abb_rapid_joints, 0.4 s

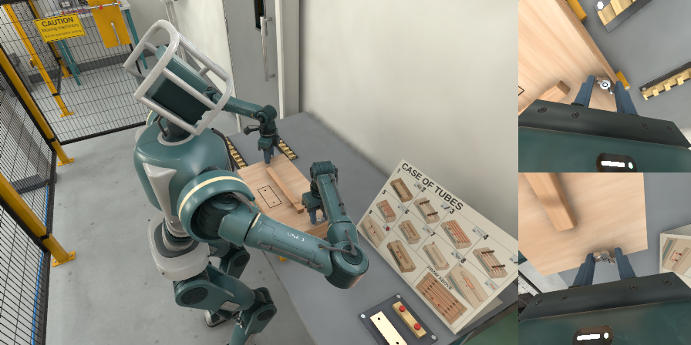R joints 66 46 -76 118 74 -94 -16, 385 -164 109, 0 0 -100, 100 -8 0, 37. L joints 66 55 -76 119 -104 92 15, 386 216 107, -1 1 -100, 74 68 0, 37. Torso joints 392. Base. Camera -36 -741 941, 27 70 -66, 90 -42 -8
T_ROB_R: MoveAbsJ [66.3,45.9,-76.1,118.0,74.2,-94.5,-16.1], vmax, fine, tool0;
T_ROB_R: g_MoveTo 36.6;
T_ROB_L: MoveAbsJ [66.5,54.6,-76.4,118.7,-104.5,92.2,14.9], vmax, fine, tool0;
T_ROB_L: g_MoveTo 37.0;
Set_torso [391.9];
Set_base [0.0,0.0,0.0];

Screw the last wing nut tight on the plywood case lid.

T_ROB_R: MoveAbsJ [67.2,46.2,-77.4,118.3,74.2,-93.6,-34.4], vmax, fine, tool0;
T_ROB_R: g_MoveTo 9.3;
T_ROB_L: MoveAbsJ [66.3,54.6,-76.1,118.9,-104.7,92.2,33.7], vmax, fine, tool0;
T_ROB_L: g_MoveTo 8.6;
